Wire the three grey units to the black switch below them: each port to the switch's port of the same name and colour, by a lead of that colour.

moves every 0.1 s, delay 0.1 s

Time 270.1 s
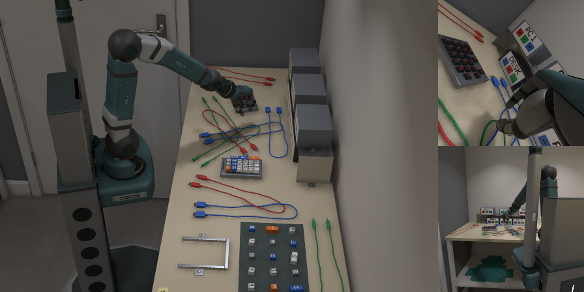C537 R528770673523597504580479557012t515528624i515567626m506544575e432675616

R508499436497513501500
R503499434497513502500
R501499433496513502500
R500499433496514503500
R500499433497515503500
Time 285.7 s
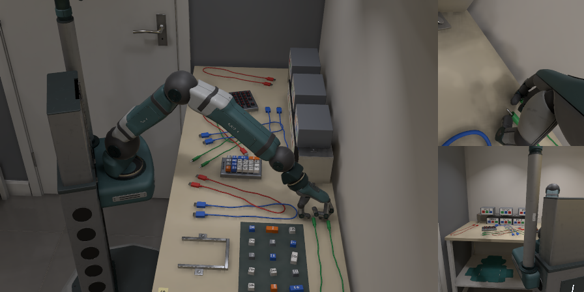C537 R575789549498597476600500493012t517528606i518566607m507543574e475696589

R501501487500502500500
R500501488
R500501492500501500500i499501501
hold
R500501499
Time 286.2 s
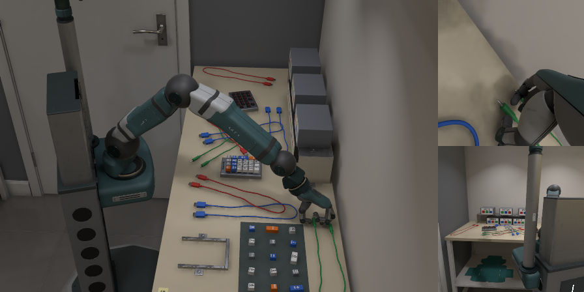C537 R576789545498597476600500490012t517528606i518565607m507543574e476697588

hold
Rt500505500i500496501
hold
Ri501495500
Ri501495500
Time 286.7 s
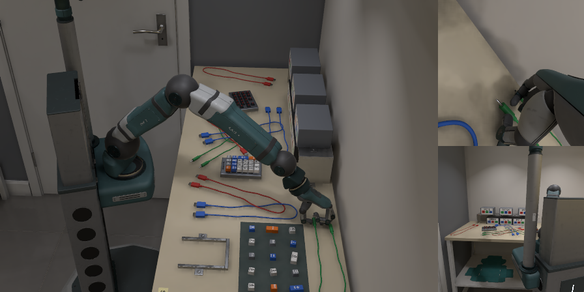C537 R576789544498597476600500490007t517531606i518563608m507543574e476697588

Rt501502500i501495500
Rt500502500i500495500
Rt500503500i500495500
Rt500501500i499500500
Rt500501499i500498499m500500499
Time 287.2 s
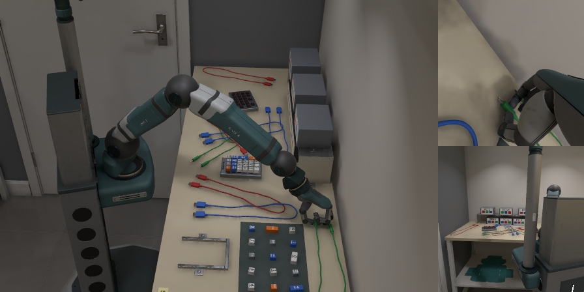C537 R576789544498597476600500490001t517534607i519557608m507543574e476697587

Rt501505497i501495497m500500497
R500500500t501507496i501493496
R499495502500499501500m500500497
R499489504t501508497i502492496m500500497
R499485505500498501500t500505498i501494497m500500497
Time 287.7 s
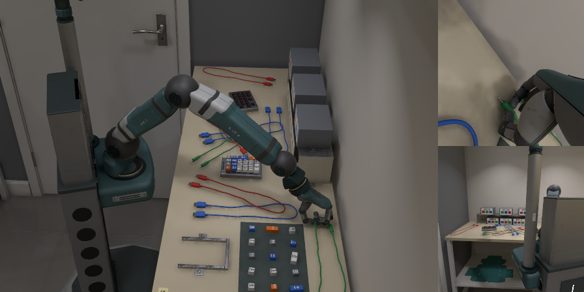C537 R576789545497597476600501490000t518535605i519556607m507543571e476697588

R499485504499498501500t500502499i501496499m500500497
R499491502m500500497
Rm500500497
Rt500503499m500500497
hold
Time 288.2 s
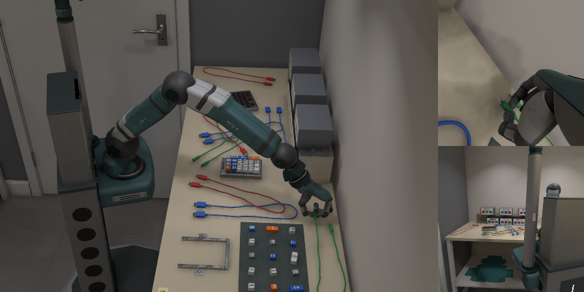C537 R575783546497597475600502493000t518535606i519556608m507543566e474695589

R500500502
R500499510501499500500m500501499
R500498520501498499500
R501497532501497497500
R501496541501496496500
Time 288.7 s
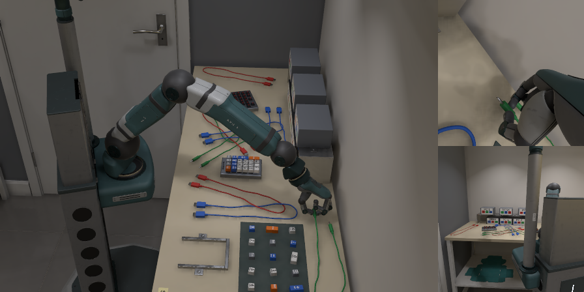C537 R575783550497597476600501494000t518535606i519556608m507544564e473694591

R501496545501496496500
R498496545501495496500
R488496540501495498500t501504499i501495497
R475496532500495501500t501505498m500501499
R464497521499495504500i501494496
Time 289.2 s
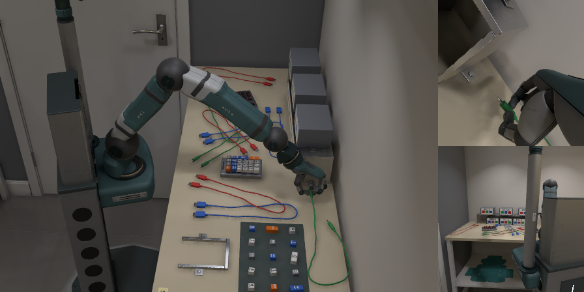C537 R574781571505597477600495502000t518535606i519556608m507544564e468688599

R458498513498495506500t501506497i501493495
R455498510498495507500t501507497i501492495
R456498511498495507500t501508496
R466498521499495504500i501491495
R479499533501494501500
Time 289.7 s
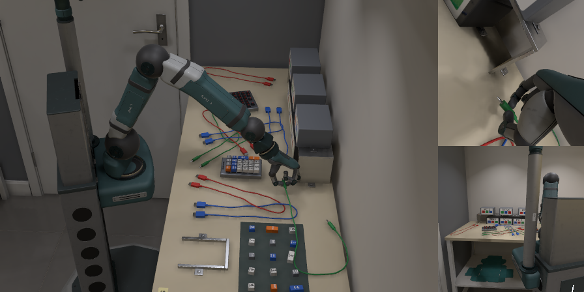C537 R551780579499596474599504511001t518535606i520555608m507545563e450679604

R490500542502494498500t501507497i500492495
R497500545503494496500t501506498i500493496
R500500547503494495500t501503499i500496497
R501500549504494495500t500504498i501495497
R501500549504494495500
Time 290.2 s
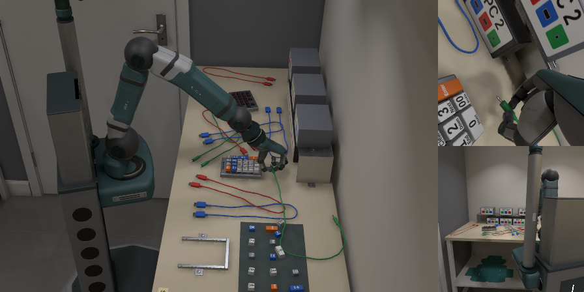C537 R548780601507597477598498522001t519535606i519555608m507545563e445677609

R500500549504494495500t500505498
R498500548504493496500t500506498i501494497
R495501548504493497500t500507497i501493496
R491501548503492498500t501508497i502492495
R487502547502491499500t501509496i502491494
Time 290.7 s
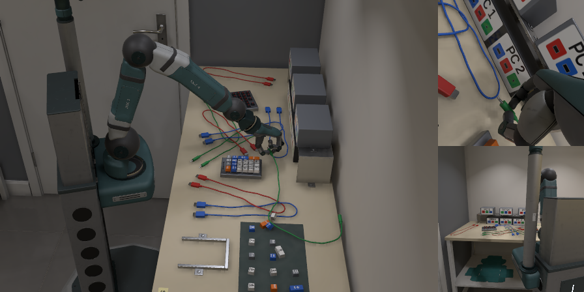C537 R547780622515597484594490531001t518535606i519555608m507545563e444677612

R484502547502491500500
R484502546502491501500
R484502547502491501500
R484502547502490500500
R484502547502490500500
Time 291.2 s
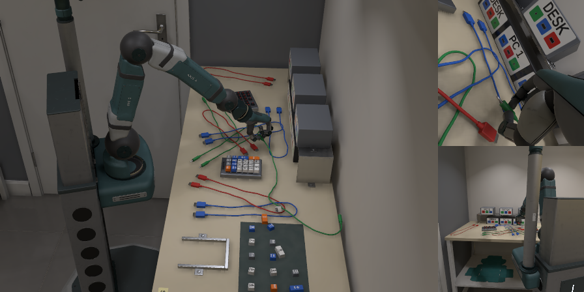C537 R541781645518598489588489546000t518535606i519555608m507545563e441676616

R484502546502491501500
R484502546502491501500
R484502546502491501500
R485502541502492501500
R487503534501493501500
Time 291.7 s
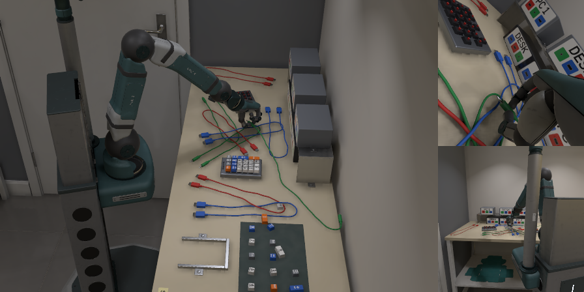C537 R533782668518598495580488559000t518535606i519555608m507545563e442677620

R490505526501495500500
R493507519501496500500t500505498i501493496
R494509514501498501500t500503499i501495497
R495510512501498501500
R495510510
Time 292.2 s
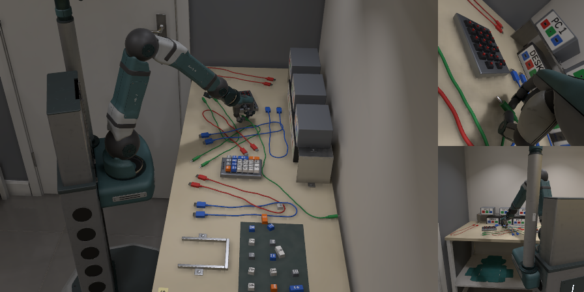C537 R529785680518598497574488566001t518535606i519555608m507545563e444678624

R496510508500498501500
R497506505
hold
hold
hold
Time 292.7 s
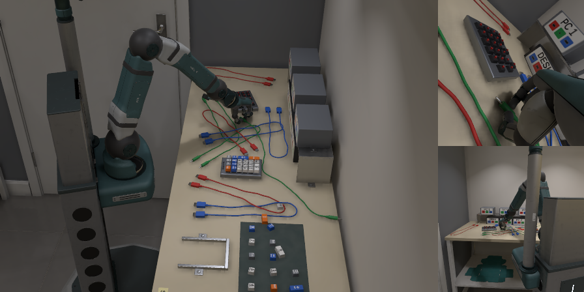C537 R527789684517599498573489567001t518535607i519555608m507545563e446679626

hold
R500500500t500503499i501496498m500500501
Rt500501499i500499499m500500501
Rt500499500i500501500m500500499
Rt500496501i499503500m500500499
Rt500495501i499505500
